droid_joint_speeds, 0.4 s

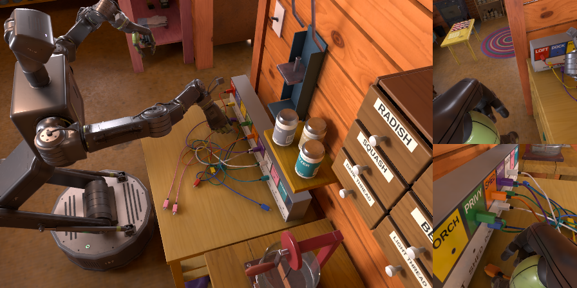R joints 89 -2 -112 53 -125 91 -15, 664 -88 40, 59 -3 -81, -4 -100 0, 14, tips 15 27 124, 15 68 125, 6 44 74, -10 40 66, -22 39 59. L joints 74 66 -36 135 79 -97 82, 391 217 253, 9 -37 -93, -97 -24 0, 12, tips 15 -27 124, 15 -66 125, 6 -43 74, -10 -40 66, -21 -40 59. Torso joints 283. Base. Camera 321 -982 1125, 18 59 -78, 96 -28 1

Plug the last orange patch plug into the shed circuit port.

[-0.17, -0.09, 0.20, -0.27, -0.21, 0.01, -0.11, 0.85, 0.000, 0.000, 0.000, 0.000, 0.000, 0.000, 0.000, 0.000, 0.000, 0.000, 0.000, 0.000, 0.000, 0.000, 0.000, 0.00, 0.00, 0.00, 0.00, 0.00, 0.00, 0.00, 0.88, 0.000, 0.000, 0.000, 0.000, 0.000, 0.000, 0.000, 0.000, 0.000, 0.000, 0.000, 0.000, 0.000, 0.000, 0.000, -0.002, 0.000, 0.000, 0.000]
